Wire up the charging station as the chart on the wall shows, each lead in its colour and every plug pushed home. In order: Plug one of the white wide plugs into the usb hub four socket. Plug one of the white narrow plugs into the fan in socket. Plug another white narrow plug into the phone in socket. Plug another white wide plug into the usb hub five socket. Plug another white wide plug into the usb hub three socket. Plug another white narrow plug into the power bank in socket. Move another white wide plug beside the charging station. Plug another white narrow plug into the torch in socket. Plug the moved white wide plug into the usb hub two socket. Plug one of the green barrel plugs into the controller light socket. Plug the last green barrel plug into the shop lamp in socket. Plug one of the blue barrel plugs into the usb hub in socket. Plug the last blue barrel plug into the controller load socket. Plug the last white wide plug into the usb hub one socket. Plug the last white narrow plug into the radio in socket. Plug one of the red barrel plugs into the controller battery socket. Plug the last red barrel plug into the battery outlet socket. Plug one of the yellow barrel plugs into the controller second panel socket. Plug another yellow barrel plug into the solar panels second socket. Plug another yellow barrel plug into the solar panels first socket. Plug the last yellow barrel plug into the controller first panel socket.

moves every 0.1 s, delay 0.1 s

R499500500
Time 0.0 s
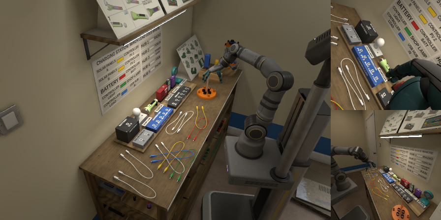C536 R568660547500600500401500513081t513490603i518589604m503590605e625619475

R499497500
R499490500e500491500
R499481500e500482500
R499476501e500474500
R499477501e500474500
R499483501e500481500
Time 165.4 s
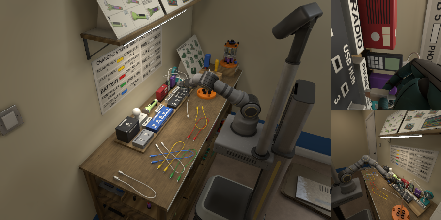C536 R530717626522571567411486544001t512529591i515546594m505538552e556644520

R501510498499502500500
R501519495499503501500
R501522496
R500516498
R500509501
R500504501
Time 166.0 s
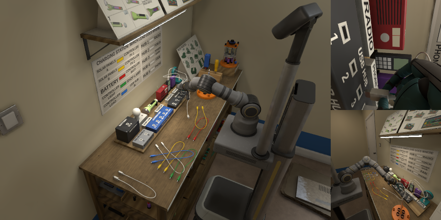C536 R531723625523572566413486547001t512529591i515546594m505538552e554649519

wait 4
R501499500
hold
hold
hold
R500501501500501500500
R499502502
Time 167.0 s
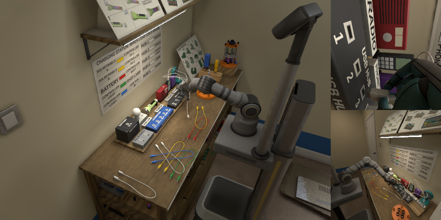C536 R531724625523572566413485547001t512529591i515546594m505538552e553649519

R499503503501501501500
R499503504
hold
R500502503500500500500
R500502502
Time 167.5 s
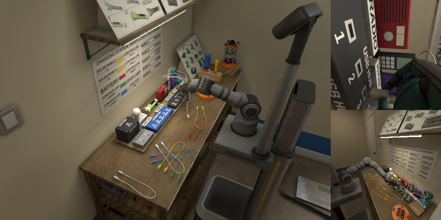C536 R530725626523572566413484548001t512529591i515546594m505538552e553651519

R500503501
R500503500
R501503499
R501503499t505517491i504483488
Rt505519489i504481486
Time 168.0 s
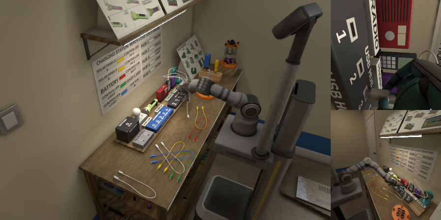C536 R530726626523572566413485548001t511529591i515546594m505538552e553652520

Rt506521487i505479483
Rt506523485i505478481
Rt507525482i506476478
Rt507526482i506475477
hold
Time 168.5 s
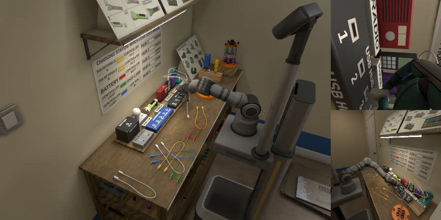C536 R530726626523572566413484548000t511529591i516546594m505538552e552652520

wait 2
R501503500
R501504500
R501506500
R501507500
R501508500
R501508499
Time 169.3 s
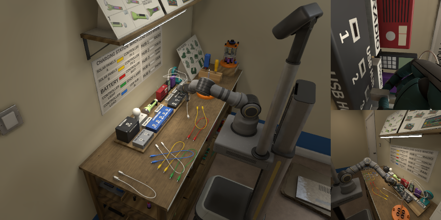C536 R530727626523571566413484547000t511529591i516546594m505538552e552653520

hold
hold
hold
hold
hold
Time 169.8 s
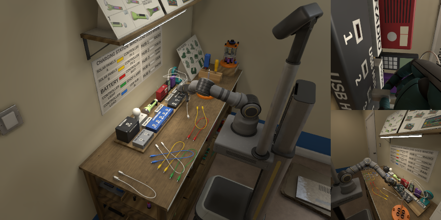C536 R530727626523571566413484547000t510530591i516546594m505538552e552653519

hold
hold
hold
hold
hold
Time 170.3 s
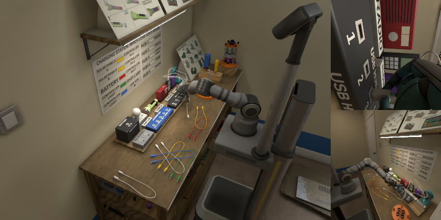C536 R530728626523572566413484548000t510530591i516546594m505538552e552654519

hold
hold
hold
hold
R502504500
R502505500
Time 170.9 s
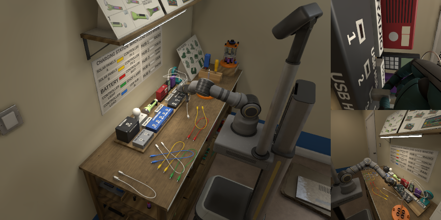C536 R530728626523572566413484548000t510530591i516546594m505538552e552654519

R502507500
R502508500
hold
hold
hold
